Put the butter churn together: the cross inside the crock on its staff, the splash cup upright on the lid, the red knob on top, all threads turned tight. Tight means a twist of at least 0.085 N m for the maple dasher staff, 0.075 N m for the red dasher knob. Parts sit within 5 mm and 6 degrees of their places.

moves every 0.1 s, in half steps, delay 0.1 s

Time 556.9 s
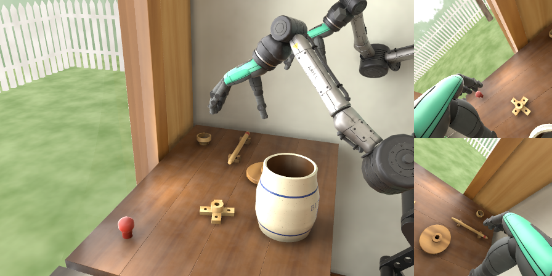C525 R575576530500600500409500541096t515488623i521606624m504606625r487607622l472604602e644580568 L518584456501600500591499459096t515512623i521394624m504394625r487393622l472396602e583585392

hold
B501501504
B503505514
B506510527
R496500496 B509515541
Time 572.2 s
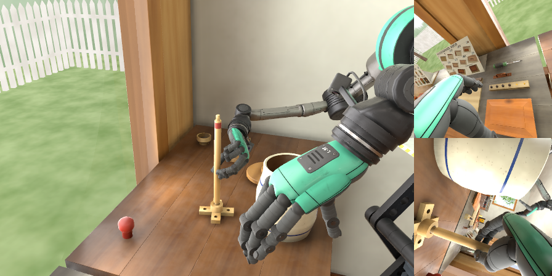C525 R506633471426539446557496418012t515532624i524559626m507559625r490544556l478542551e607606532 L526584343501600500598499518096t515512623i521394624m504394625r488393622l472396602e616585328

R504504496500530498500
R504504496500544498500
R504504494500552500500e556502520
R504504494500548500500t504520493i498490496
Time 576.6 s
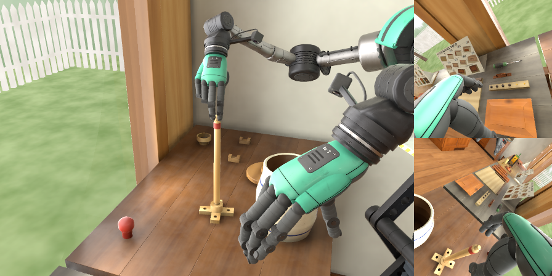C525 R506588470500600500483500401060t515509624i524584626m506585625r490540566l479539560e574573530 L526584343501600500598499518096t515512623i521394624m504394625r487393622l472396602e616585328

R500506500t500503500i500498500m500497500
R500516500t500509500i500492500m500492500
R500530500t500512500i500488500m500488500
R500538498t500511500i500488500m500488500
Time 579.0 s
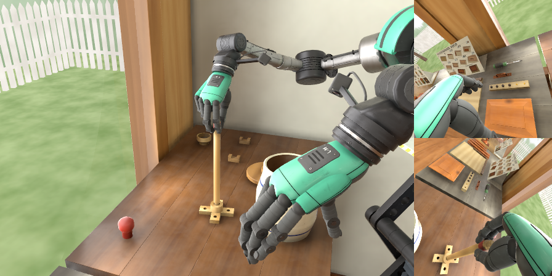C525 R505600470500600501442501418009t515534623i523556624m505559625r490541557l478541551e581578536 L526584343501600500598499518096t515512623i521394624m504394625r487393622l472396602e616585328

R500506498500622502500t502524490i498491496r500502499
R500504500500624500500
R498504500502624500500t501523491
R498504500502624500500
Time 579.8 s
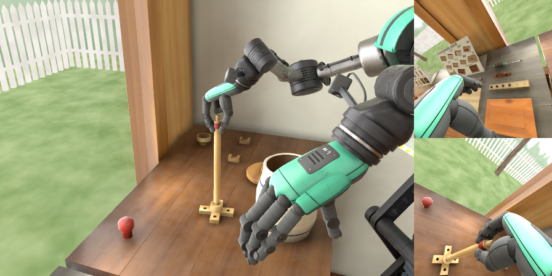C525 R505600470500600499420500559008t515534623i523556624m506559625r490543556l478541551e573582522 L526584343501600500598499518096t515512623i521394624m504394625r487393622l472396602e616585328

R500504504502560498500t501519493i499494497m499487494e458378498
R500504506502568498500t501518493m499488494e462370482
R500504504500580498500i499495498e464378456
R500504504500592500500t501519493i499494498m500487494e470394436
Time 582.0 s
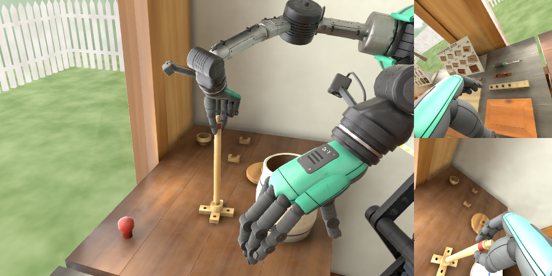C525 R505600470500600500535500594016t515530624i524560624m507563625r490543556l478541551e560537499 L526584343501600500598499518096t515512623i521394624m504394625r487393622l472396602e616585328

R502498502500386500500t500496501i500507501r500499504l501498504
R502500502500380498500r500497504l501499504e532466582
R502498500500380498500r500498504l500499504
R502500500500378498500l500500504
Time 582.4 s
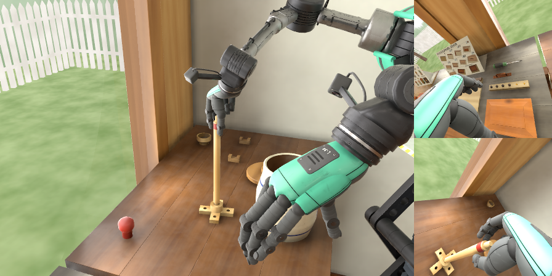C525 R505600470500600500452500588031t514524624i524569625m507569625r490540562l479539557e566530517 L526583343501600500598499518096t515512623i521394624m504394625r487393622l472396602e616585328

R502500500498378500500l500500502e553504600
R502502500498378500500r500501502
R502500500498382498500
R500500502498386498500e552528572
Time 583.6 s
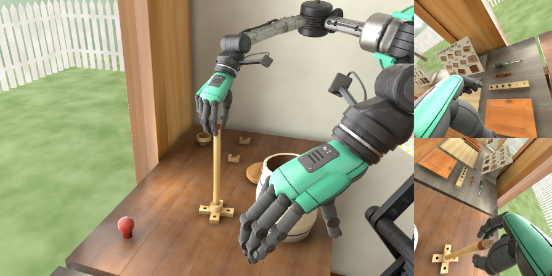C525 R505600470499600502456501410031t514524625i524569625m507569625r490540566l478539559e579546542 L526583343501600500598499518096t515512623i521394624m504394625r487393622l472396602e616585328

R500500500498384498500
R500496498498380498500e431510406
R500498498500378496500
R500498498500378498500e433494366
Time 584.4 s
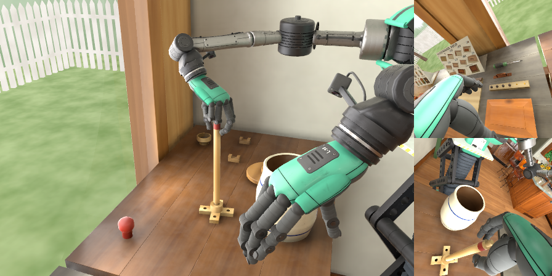C525 R505600470499600499582500443031t514524625i524569625m507569625r490540566l478539559e560550508 L526584343501600500598499518096t515512623i521394624m504394625r487393622l472396602e616585328

R502500500502450500500e490484440
R500500500502450498500e496470432
R500498500502452500500e496464434
R498496500502456500500e504472442
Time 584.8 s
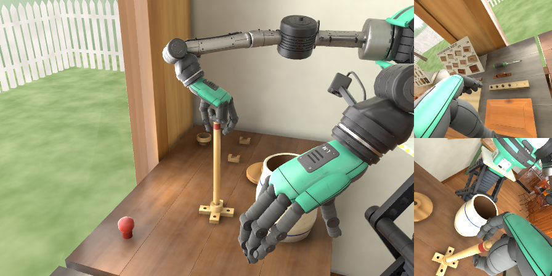C525 R506600470500600500597500475031t514524625i524569625m507569625r490540566l478539559e558547496 L526584343501600500598499518096t515512623i521394624m504394625r487393622l472396602e616585328

R500494502500470500500
hold
hold
hold
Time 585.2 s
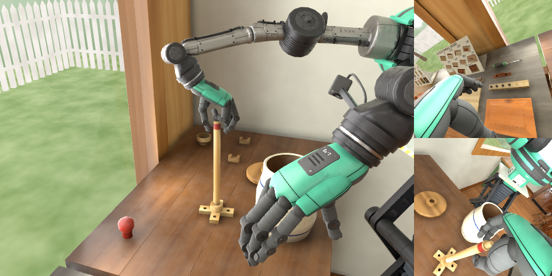C525 R505600470500600500600500497031t514524625i524569625m507569625r490540566l478539559e558543488 L526584343501600500598499518096t515512623i521394624m504394625r488393622l472396602e615586328

hold
hold
R502500498
hold
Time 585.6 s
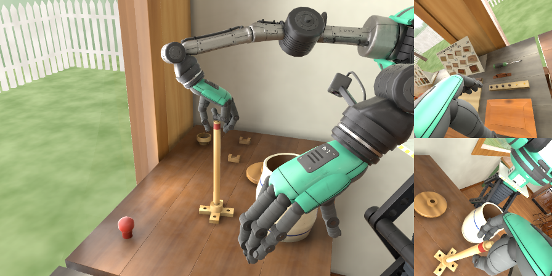C525 R505600471500600500600500497031t514524625i524569625m507569625r490540566l478539559e558543488 L526584343501600500598499518096t515512623i521394624m504394625r487393622l472396602e615586328

hold
hold
Rt501506500i500495500m500495500
R502500500500502500500t501511500i500489500m500489500
Rt501506499i499497499m499497499
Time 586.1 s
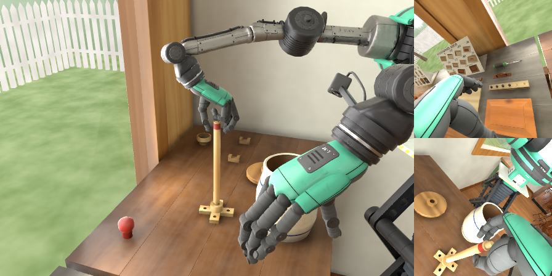C525 R505600470500600500600500497024t515527625i524567626m507566625r490540566l478539559e558543489 L526584343501600500598499518096t515512623i521394624m504394625r487393622l472396602e615586328

R500500500500502500500t502519494i498490497m499491496r500500498l501500498
R500498500500502500500t504533486i497484494m499484493r500500497
R500498500500502500500t505538479i497480492m499479490l501500497
R500498500500502500500t504536480r500500497
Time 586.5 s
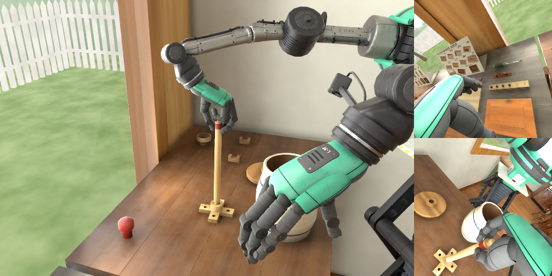C525 R506600470500600500600500495008t517537623i523558624m506562625r490540564l479539557e558543489 L526584343501600500598499518096t515512623i521394624m504394625r487393622l472396602e615586328

R500500500500504500500m499479489r500500497l500500498
R500502500t501529486i499486495m499482492r500500497l500500498
R500504500500506502500t500521491i500490496m502487494r500500497l500501498e498504512
R500502500500522502500t497516493i500492497l500501498e498506528
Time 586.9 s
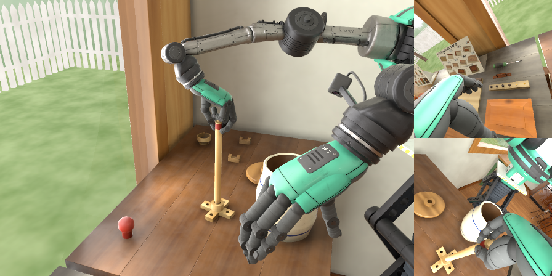C525 R505600470500600500600500493004t519540622i522557624m502560624r491540561l479539555e558543489 L526584343501600500598499518096t515512623i521394624m504394625r488393622l472396602e615586328

R500504502500546500500t496518492m501488495r500501497l500501498
R500506502500578500500t496516493i498494498m500489495l500501498e509500584
R500506500500604502500t497516494i499496499m500488495r499501498l500501498
R500506502500620502500t499519493i499496499m499486494r499501499e535492648
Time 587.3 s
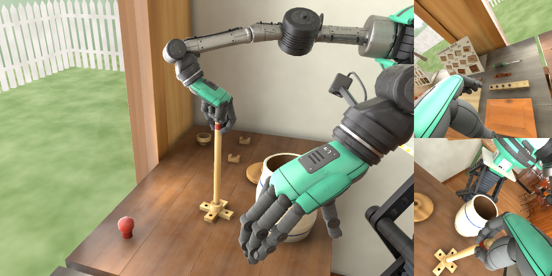C525 R505600470500600500589500455006t516537623i523555623m506562625r491541557l479541552e560543505 L526584343501600500598499518096t515512623i521394624m504394625r487393622l472396602e616585328

R502506502500624500500t501523490i499494498m499484493l500501499
R500506500498624500500r500502499
R500506498498622500500i498493498m500483493e567482612
R500506498500618502500t500523490m501483493
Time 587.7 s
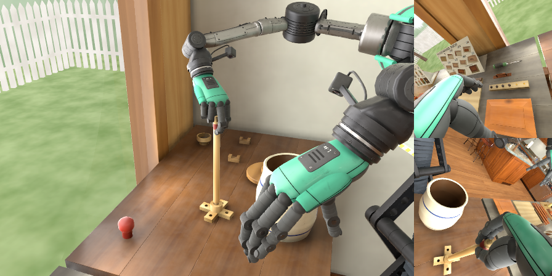C525 R505600470500600501525501403006t516538623i523555624m504562625r490543556l478542551e571540531 L526583343501600500598499518096t515512623i521394624m504394625r487393622l472396602e616585328

R502506498500614502500
R502508500498602502500t500521491i499495497m501486494e550466548
R500508500498590500500t500520492i499496498m500487495
R500508502500582500500t500517493i499497499
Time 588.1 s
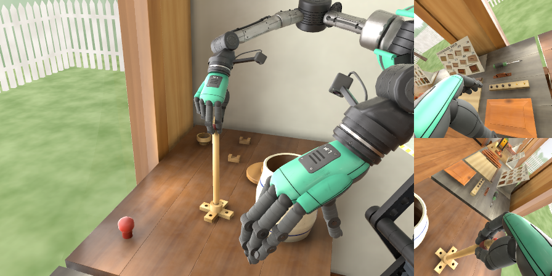C525 R505600470500600501458501409006t515537623i523554624m506562625r490543556l478542551e580536540 L526583343501600500598499518096t515512623i521394624m504394625r488393622l472396602e616585328

R500508502500578500500i499497499e514456496
R500508502502574500500m499487495e506478496
R500508500502572500500m499486494e496504498
R498508502502580500500t500518493m499485493e484528496
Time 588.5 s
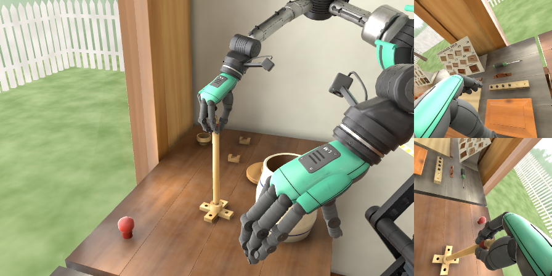C525 R505600470500600500414500449006t515537623i523555624m506562625r490543556l478542551e583529541 L526584343501600500598499518096t515512623i521394624m504394625r488393622l472396602e616585328

R498508502502596500500t500519492i499496498m500484493e470536484
R498508502502610500500t500520492i499495498e456522460
R498506502502618502500t500521491m500484493e444502432
R498506502504622502500t501522491m500483493
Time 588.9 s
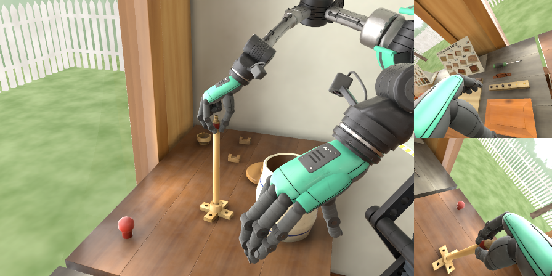C525 R505600470500600499401500514006t515537623i523554624m506562625r490543556l478542551e575533534 L526584343501600500598499518096t515512623i521394624m504394625r488393622l472396602e616585328

R498506502504624500500e439490398
R500506500502624500500t500521491
R500506500502624500500t500520492m499485494e453502392
R502506500502624500500
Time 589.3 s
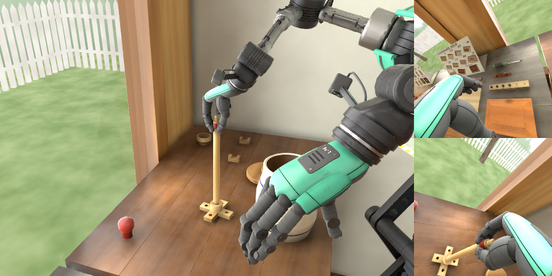C525 R505600470499600499446500584006t515537623i524554624m507562625r490543556l478542551e565532515 L526584343501600500598499518096t515512623i521394624m504394625r487393622l472396602e616585328

R502504502502622498500e469524408
R502506502502616498500t501519493i499497499m499484493e477524414
R500504500502596498500
R500504500500570500500t501518493
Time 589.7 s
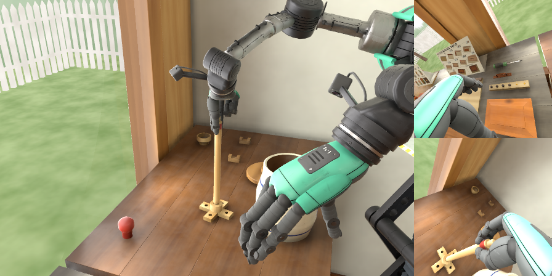C525 R505601470499600500516500599006t515537623i523554624m506562625r490543556l478542551e561535501 L526584343501600500598499518096t515512623i521394624m504394625r488393622l472396602e616585328

R502504500500538500500m500485493e496514478
Rt500517494
hold
hold
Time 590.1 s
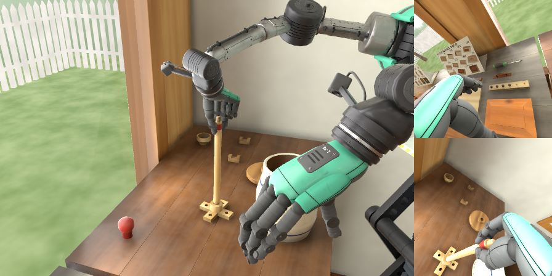C525 R505601470500600500547500588006t515537623i524555624m506562625r490543556l478542551e559538495 L526583343501600500598499518096t515512623i521394624m504394625r487393622l472396602e616585328

Rt500511496i499498499m500490496
R500502500t500503499i500499500m500497499
R500502502500498500500t500499500i500501500m500501500
R500500502500492500500t500499500i500502500m500501500
R500500502500474500500t500498500i500503500m500501500
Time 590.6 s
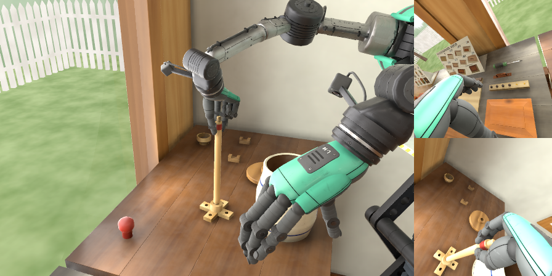C525 R505601470499600500545500589010t515535624i524556624m506564625r490543556l478542551e559537496 L526584343501600500598499518096t515512623i521394624m504394625r487393622l472396602e616585328

R500500500500450498500t500498500i500503500m500502500
R500500502500418498500t500492500i500509501m500507500r500499502l500499501e516464548
R502500502500394500500t500490500i500510501m500508500r500497503l501497503
R502498504500380500500i500509501m500504500r500498506l500499504
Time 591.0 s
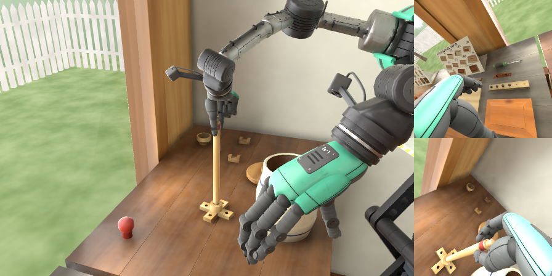C525 R504601470500600500495500600025t516528624i524565625m506571625r490541557l478541552e562532504 L526584343501600500598499518096t515512623i521394624m504394625r487393622l472396602e616585328

R502498502500378498500m500499500r500499504l500499503e535470588
R502500502500380498500l501499505
R502500500498380498500r500500502e549490598
R502502500498378498500l501500504e553522608
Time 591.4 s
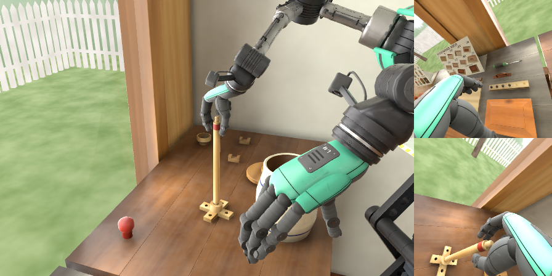C525 R505601470500600501428500570030t515524624i524569625m506570625r490540562l479539557e567528518 L526584343501600500598499518096t515512623i521394624m504394625r488393622l472396602e616585328

R502500500498380500500r500500502l500500502
R500500502498386500500r500500502
R500500502498392500500r500500502
R500500502498400500500r500500502e538524548
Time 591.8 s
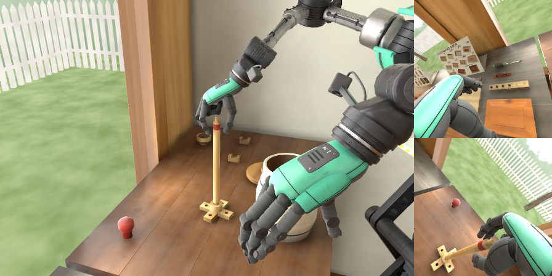C525 R505601470500600501400500494031t515524624i524569625m506570625r490540564l479539559e578533537 L526583343501600500598499518096t515512623i521394624m504394625r487393622l472396602e616585328

R498500502496408500500
R496498502496414498500
R498500502498416498500
R498500500498416498500e484546496
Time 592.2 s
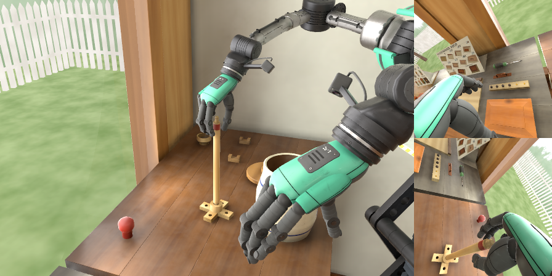C525 R505601470500600501429501429031t515524624i524569625m506570625r490540566l479539560e582539544 L526584343501600500598499518096t515512623i521394624m504394625r487393622l472396602e616585328

R498500500498414498500
R500502502498404498500
R498498500498394498500
R498500500498386498500
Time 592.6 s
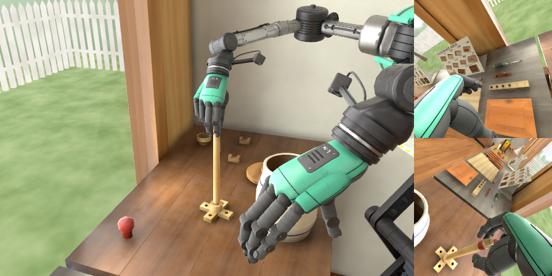C525 R505601471499600501487501401031t515524624i524569625m506570625r490540566l479539560e576547538 L526583343501600500598499518096t515512623i521394624m504394625r488393622l472396602e616585328

R500498498498380498500
R500500498500378498500
R500498498500380498500e437504364
R502498498502402498500
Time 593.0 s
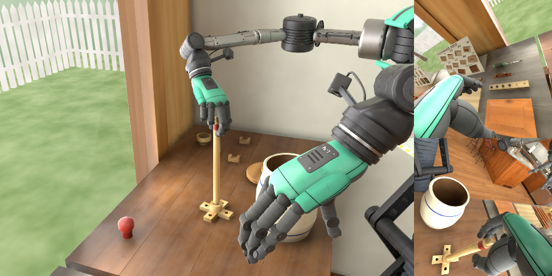C525 R504601471499600499557500418031t515524624i524569625m506570625r490540566l479539560e566550523 L526584343501600500598499518096t515512623i521394624m504394625r487393622l472396602e616585328

R502496500502430498500
R502498502504448498500
R500500502504454500500
R500500500502454500500e494490440
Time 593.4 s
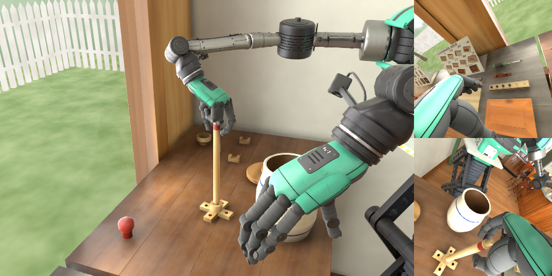C525 R505601471500600499591500458031t515524624i524569625m506570625r490540566l479539560e559550501 L526584343501600500598499518096t515512623i521394624m504394625r487393622l472396602e616585328

R502502500502454500500e494476442
R500498500502456500500e500468440
R500498502502460500500e502472442
R500498502502466500500e502482452
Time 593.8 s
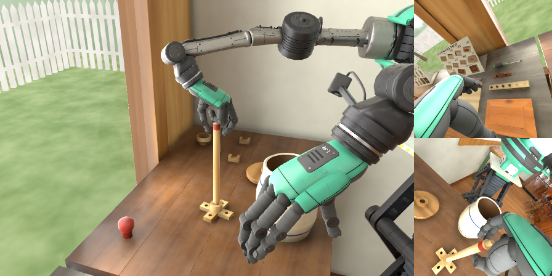C525 R505601470500600500599500485031t515524624i524569625m506570625r490540566l479539560e558546492 L526584343501600500598499518096t515512623i521394624m504394625r487393622l472396602e616585328

R500496502500480500500
hold
hold
hold
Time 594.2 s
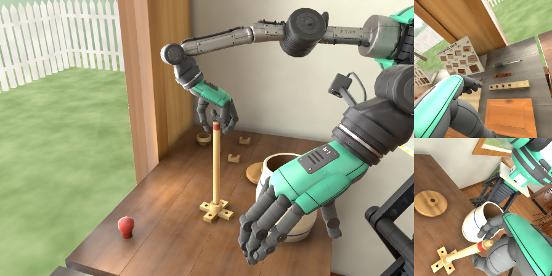C525 R505601470500600500600500497031t515524624i524569625m506570625r490540566l479539560e558543486 L526584343501600500598499518096t515512623i521394624m504394625r487393622l472396602e616585328

hold
R500500500i500499500m500498500
R500500500502502500500t500506501i500493500m500493500
Rt500510501i500489500m500489500
R500500500500502500500t499510500i500495500m500495500
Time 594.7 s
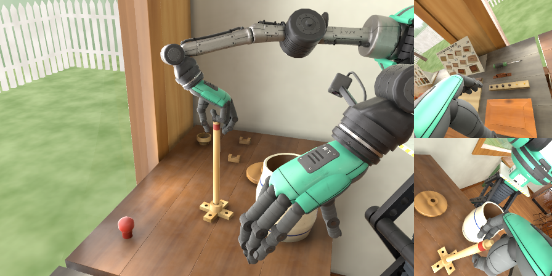C525 R505601471500600500600500497027t516525624i524567625m506567625r490540566l479539560e558544486 L526584343501600500598499518096t515512623i521394624m504394625r487393622l472396602e616585328

R500500500500504500500t500505500i500495500m500495500
Rt500505498i499497499m500496498
R500500500500502500500t501514495i499493498m500491496r500500497l500501498
R500500502500502500500t502520492i498491496m499489494l501500497
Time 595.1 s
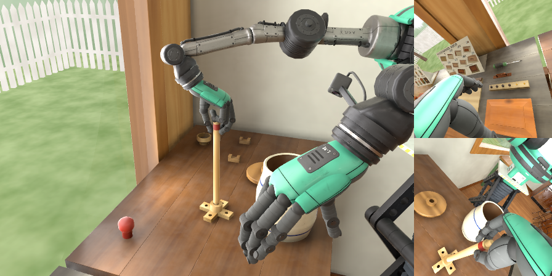C525 R505601471500600500600500494012t515533625i524559625m506561626r490540566l479539560e558544486 L526584343501600500598499518096t515512623i521394624m504394625r487393622l472396602e616585328

R500500502t502518493i499492497m499490495r500500497l501500497
R502502500500506500500t501518494m500490496r500500497l501500498
R502502498500524500500t501519493i499492497m500489496r500500497l500500498e500502528
R502504500500546502500r500500497l500500498
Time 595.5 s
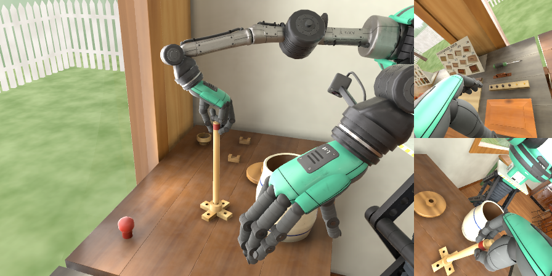C525 R505601471500600500600500492009t516535624i524557624m506560625r490540562l479539556e558544486 L526584343501600500598499518096t515512623i521394624m504394625r487393622l472396602e616585328

R500506502500578502500t501521492i498491497m499488495r500500497l500500498e503498596
R500506502500604500500t501523491i498491497m500488494l500501498e517500630
R498506502498620500500t501525490i498490496m500487494r500501498l500501498
R500506502500624502500t501524490l500501498
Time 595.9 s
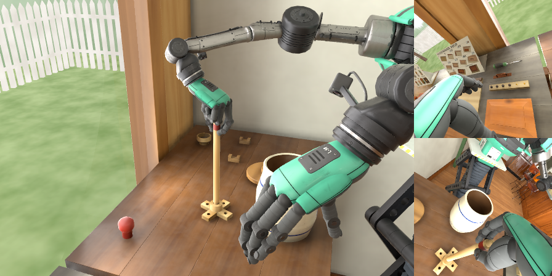C525 R505601470500600501584501446009t516535624i524557624m506559625r490540559l479540553e560543503 L526583343500600500598499518096t515512623i521394624m504394625r487393622l472396602e616585328

R500506500500624502500t501523491i498491497m499488495r499501498
R500506498498622502500t501522491i498492497r499501499l500501499
R500506498498620502500t501521492m499489495
R502506500498616502500t501520492i498493497r500502499e562472574
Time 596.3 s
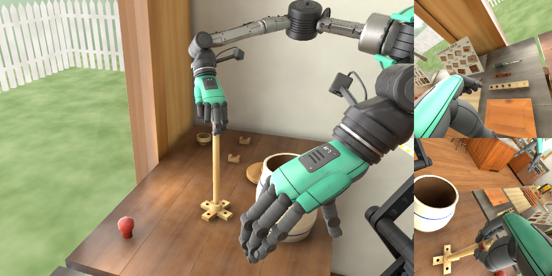C525 R505601471500600502515502401008t516534624i524557624m506559625r490541557l478541551e570540530 L526583343501600500598499518096t515512623i521394624m504394625r487393622l472396602e616585328

R502506500498602500500t500519493
R500506500498590502500
R500506500500582502500t500521492i498492497
R500506500500578500500
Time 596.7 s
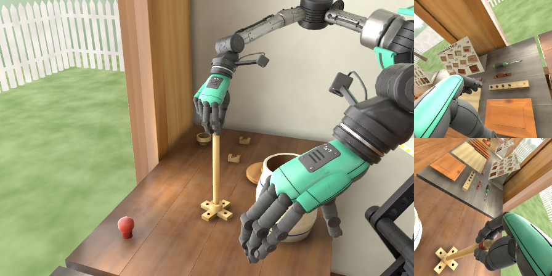C525 R505601470500600501445501416008t516535624i523557624m505559625r490543556l478541551e581534541 L526583343501600500598499518096t515512623i521394624m504394625r487393622l472396602e616585328

R500508500500574500500e504480496
R500506502502572500500e498504500
R500508502502580500500e488528500
R498506502502596502500e472524480
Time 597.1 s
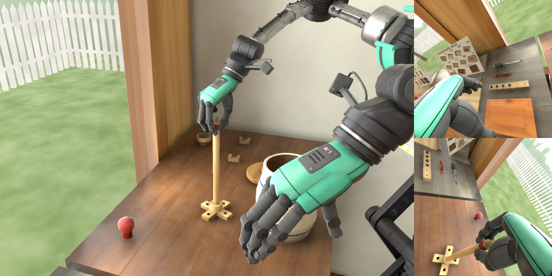C525 R505601470500600500411500454008t516535624i523557624m505559625r490543556l478541551e582530541 L526584343501600500598499518096t515512623i521394624m504394625r487393622l472396602e616585328

R498506502502612502500
R498506500502620502500
R498506500502622500500e439484408
R498506500502622500500
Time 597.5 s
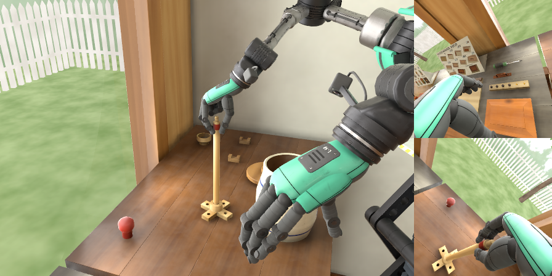C525 R505601470500600499406500535008t516535624i523557624m505559625r490543556l478541551e572530529 L526584343501600500598499518096t515512623i521394624m504394625r488393622l472396602e616585328

R500504502504624500500e445498392
R500504502504624500500e453508394
R500504500504624500500e461516396
R500504500502622500500
